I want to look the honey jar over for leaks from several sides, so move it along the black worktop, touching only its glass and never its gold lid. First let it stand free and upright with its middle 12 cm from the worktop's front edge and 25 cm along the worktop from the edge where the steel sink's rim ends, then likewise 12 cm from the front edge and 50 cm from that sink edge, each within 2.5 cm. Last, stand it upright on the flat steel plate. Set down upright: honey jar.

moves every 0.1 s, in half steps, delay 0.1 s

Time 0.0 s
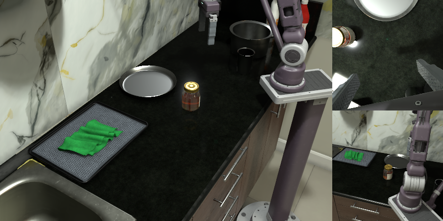C538 R539666582500600500479500598110e586577547

hold
R497504493500502500500
R493512479500504500500
R487524458499508503500
R480536439500512504500
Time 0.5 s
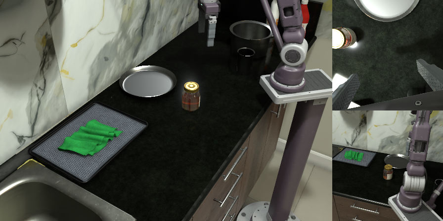C538 R538667579500600500481500598110e586577547

R474544421499516507500
R470550412499518507500
R469552409498520505500
R468552407498520505500
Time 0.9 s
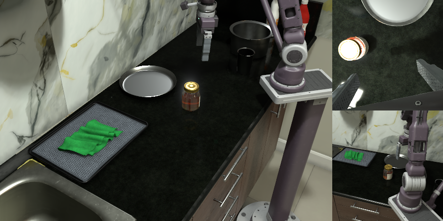C538 R534676564496600500491499600110e585577543

R469550411499518507500
R471548414499516507500
R477540427498514505500
R484532446499510503500
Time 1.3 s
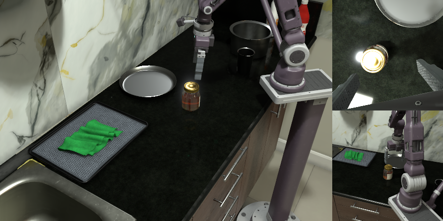C538 R528686548493600501503499600110e580578537

R490518469499506503500
R496508486
hold
hold
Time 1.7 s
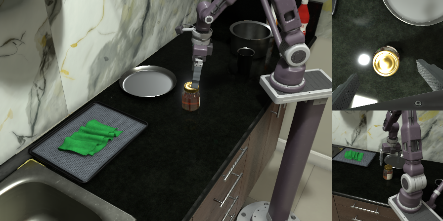C538 R527689542492600501507500600110e577580533

R498504501
R497520499
R496540500
R491572500
R488596499500500500476
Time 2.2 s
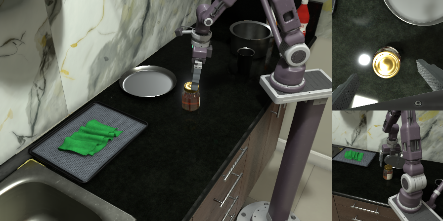C538 R526691542491600501507500600110e574581533

R488606499
R490598498
R491578500
R496554500
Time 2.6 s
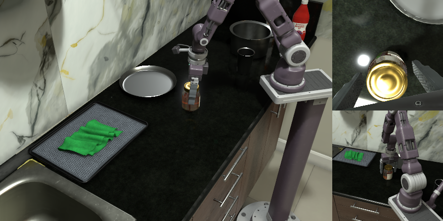C538 R524711542492600501507500600086e559590532

R496526500
R500510500
hold
R500500500500500500476
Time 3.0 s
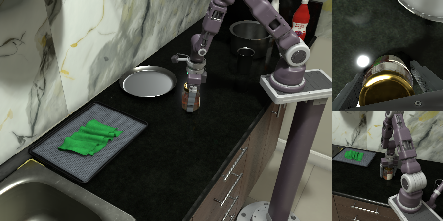C538 R523718542492600501507500600086e554595531

hold
hold
hold
hold
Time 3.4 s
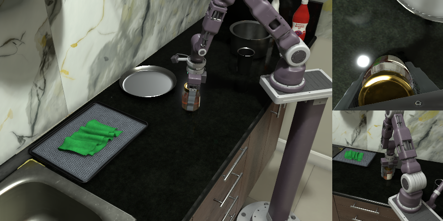C538 R523718542492600501507500600068e554595531

hold
R500496500
R500480500500500500490
R500460500
R500446500
R500448500
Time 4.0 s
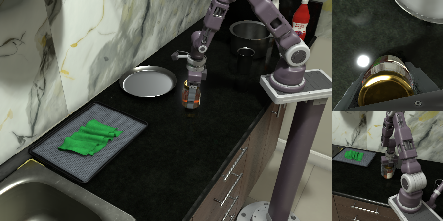C538 R523714542492600501507500600069e556593531

R500462500
hold
hold
hold
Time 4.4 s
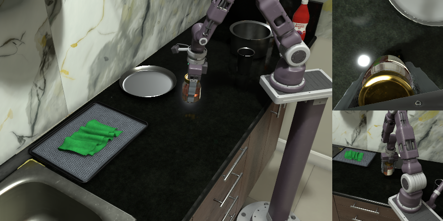C538 R523708542492600501507500600069e561589532

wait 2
R497496484500498500500
R494496463500492500500
R489496434500486500500
R488498413500480500500
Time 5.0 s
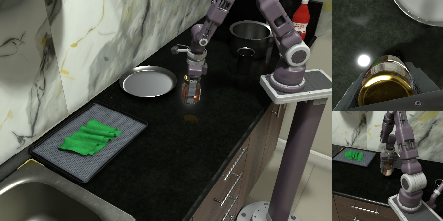C538 R523708539492600501505500600069e561589530

R484498395498474501500
R483498389498472501500
R484498384498470501500
R484496384500470500500
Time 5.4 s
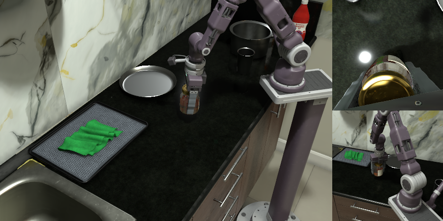C538 R520708521492600499490500599069e561590520

R482496385498470501500
R481496383498470501500
R482498385498470501500
R484498384498472501500
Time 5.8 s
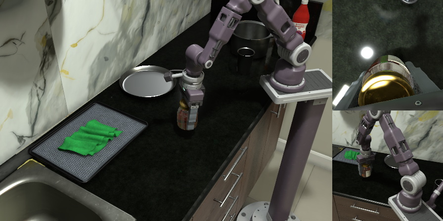C538 R517708499492600498471500596069e562594510

R484498384498472501500
R484498384498470501500
R483504389498470501500
R484516395498472501500
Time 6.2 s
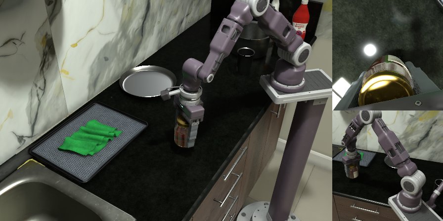C538 R514708477493600497453500588069e560599501

R487532424498480501500
R492546455498486501500
R496542482
R499530494
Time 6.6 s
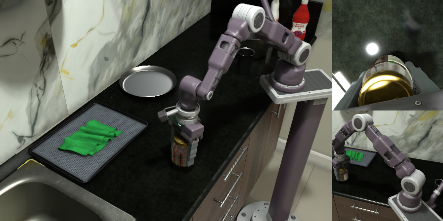C538 R512714461493600495441500581069e557608493

R498512501500500500500
hold
hold
hold
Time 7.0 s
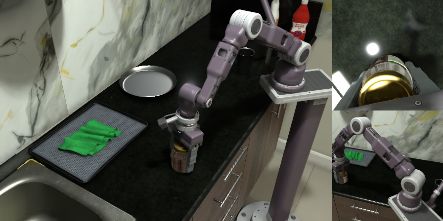C538 R512718461493600495440500580069e556611492

R501502502500500500540
R500502500500500500540
R500502500500500500540
R500502500500500500540
R501502502500500500538
hold
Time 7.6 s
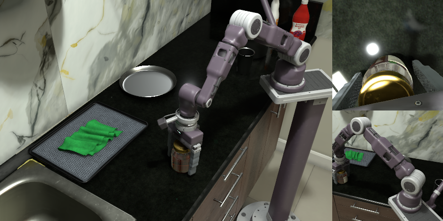C538 R512718461493600495440500580105e556611492

R500496500
R502482499
R503464501
R506436504
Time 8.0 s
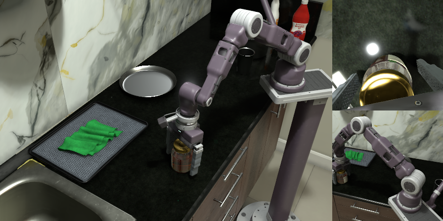C538 R512716461493600495440500580110e556611492

R506412504
R507398506
R507398506
R506418504
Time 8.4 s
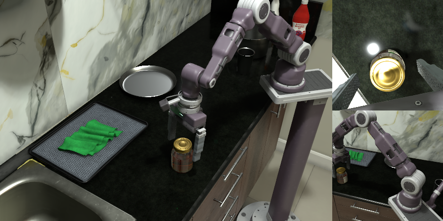C538 R513700462493600495440500580110e560602496

R504442503
R503470501
hold
R500498500
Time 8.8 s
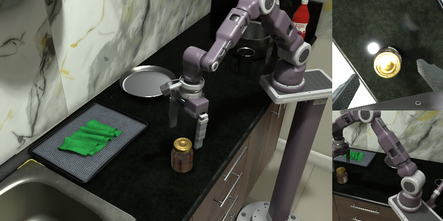C538 R514690462493600495440500580110e564597500

hold
hold
R499520498
R496542497
R494574496
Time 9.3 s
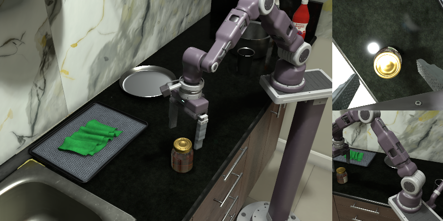C538 R514692462493600495440500580110e564597500

R494594496500500500476
R494602496
R493596494
R494574496
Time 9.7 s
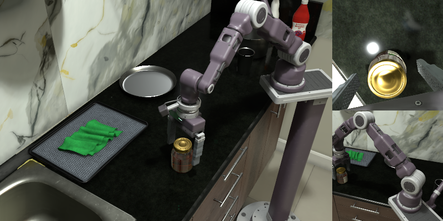C538 R513709461494600495440500580108e559605495

R496552497
R497526499
hold
hold
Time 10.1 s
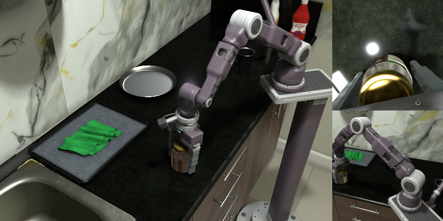C538 R512718461493600495440500580086e556611492

R500500500500500500476
hold
hold
hold
hold
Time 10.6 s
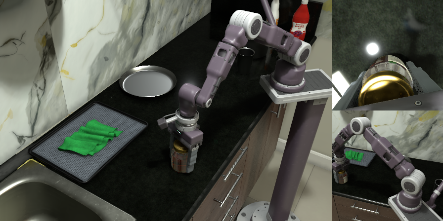C538 R512718461493600495440500580072e556611492

hold
R500496500
R500480500500500500490
R500460500
R500446500
R500442500
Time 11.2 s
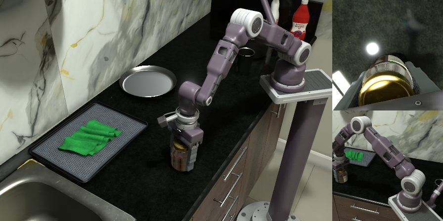C538 R512715461493600495440500580069e556610492

R500460500
hold
hold
hold
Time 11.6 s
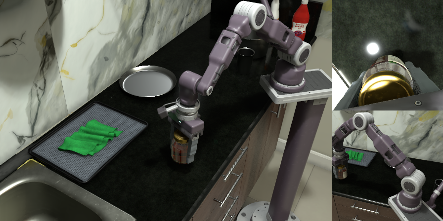C538 R512708461493600495440500580069e558606494

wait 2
R509496515500502500500
R521496532500504500500
R539496559500510500500
R552498579500514500500
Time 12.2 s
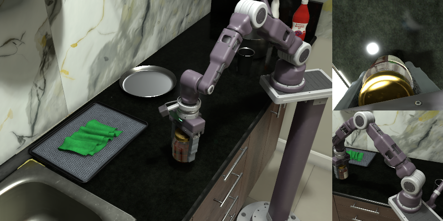C538 R513708463493600495441500580069e559604495

R563498597502516499500
R567498601502516499500
R570496602502518499500
R568496603502518499500
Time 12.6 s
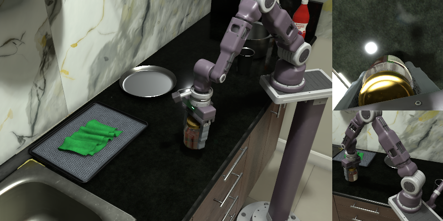C538 R524708480492600495448500586069e566594502

R568498603501518497500
R568500603501518497500
R567504601501518497500
R564512596502516499500
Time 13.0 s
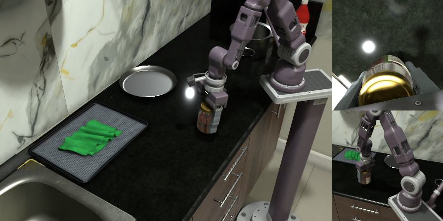C538 R537708499491600495459501591069e572587509

R548530570504514498500
R530546546504510498500
R511546519
R506532508
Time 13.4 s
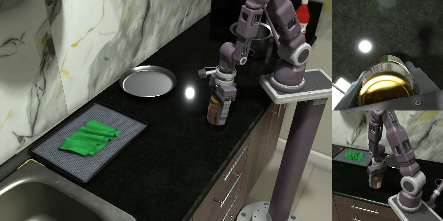C538 R546714513491600497468500595069e570588511

R501514502
hold
R500498500
hold
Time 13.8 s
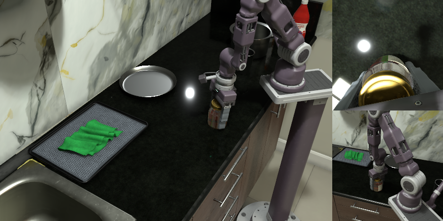C538 R546718514492600498468500595069e565591509

hold
R500502500500500500540
R500502500500500500540
R500502500500500500540
R500500500500500500529
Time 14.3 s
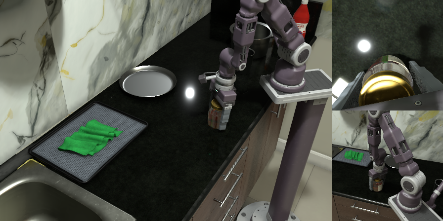C538 R546718514492600497468500595092e565591509

hold
hold
R500492500
R503476501
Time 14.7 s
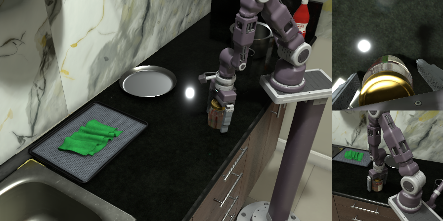C538 R546718514492600497468500595110e565591509

R504450500
R507422501
R508404503
R508398503
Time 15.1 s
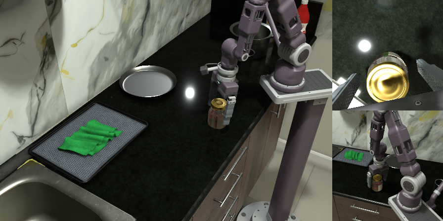C538 R547707515492600497468500595110e574584514

R508408503
R507426501
R503454501
R500480500
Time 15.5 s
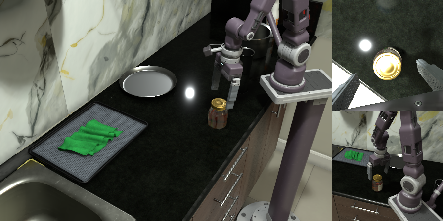C538 R549691515491600497468500595110e591576524

R500494500
hold
hold
R497520499
R497542499
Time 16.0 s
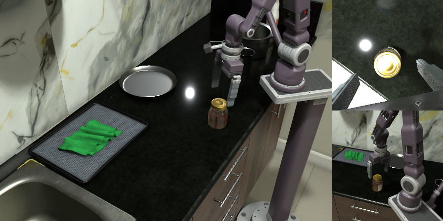C538 R549690515492600497468500595110e593575525

R495574498
R493594499500500500476
R491602500
R493594499
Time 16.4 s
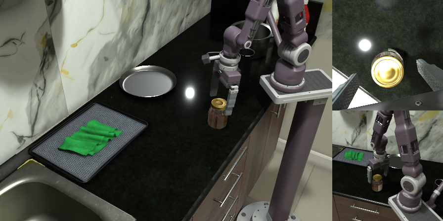C538 R548702515492600498468500595110e581580519

R495574498
R495550498
R497526499
hold
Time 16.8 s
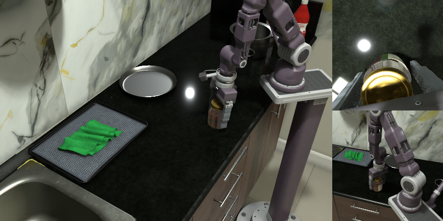C538 R547717514492600497468500595086e567590510

hold
R500500500500500500476
hold
hold
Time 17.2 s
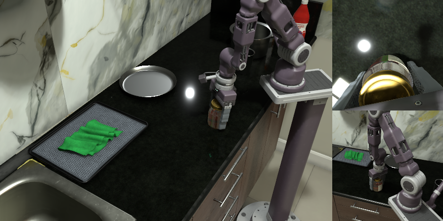C538 R547718514492600497468500595068e565591509

hold
R500496500
R500480500500500500490
R500462500
R500448500
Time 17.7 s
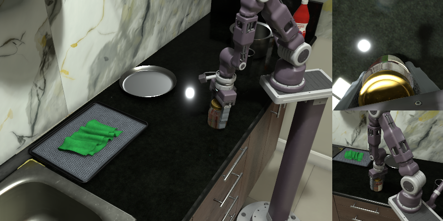C538 R547717514492600498468500595069e566590509

R500444500
R500460500
hold
hold
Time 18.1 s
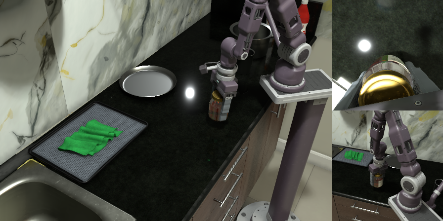C538 R547708515492600497468500595069e575583515

hold
hold
R486498513500504500500
R470498530500508500500
R446496554500514500500
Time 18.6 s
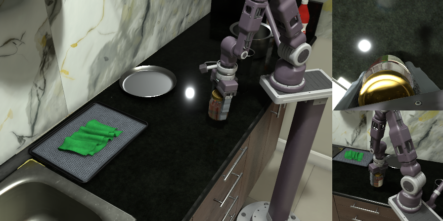C538 R546708515492600497469500595069e574583515

R428496573500518500500
R417498587500524500500e453516570
R412498591501526502500e455520569
R409496593501526502500
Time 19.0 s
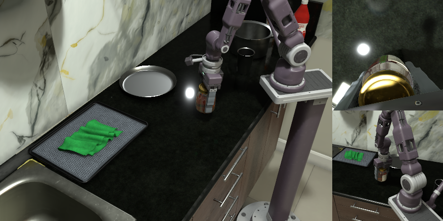C538 R534708527493600498479501598069e567586526

R409496593501526502500
R409496593501526502500
R409496593502526504500
R408496591502526504500
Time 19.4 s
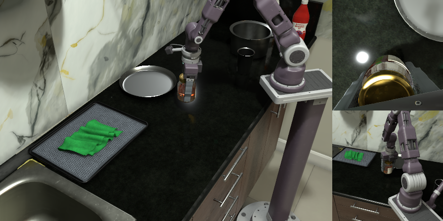C538 R519708542493600499494501600069e558591538

R407496594501526502500
R408498591501526502500
R409498593503526501500
R410500591503526501500
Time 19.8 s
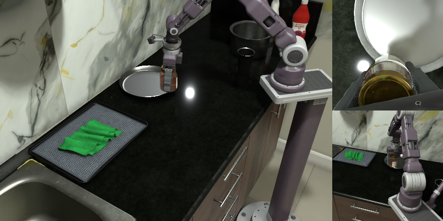C538 R499708562492600500513501599069e550600548

R413504587501524502500
R429524570502520504500
R449542548502516504500
R473544523
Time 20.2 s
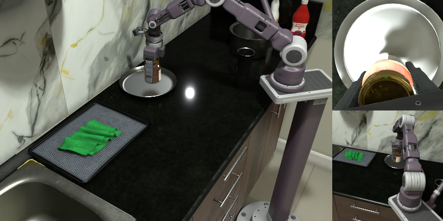C538 R484710578493600502529500596069e541615557

R488532508
R497516499
hold
hold
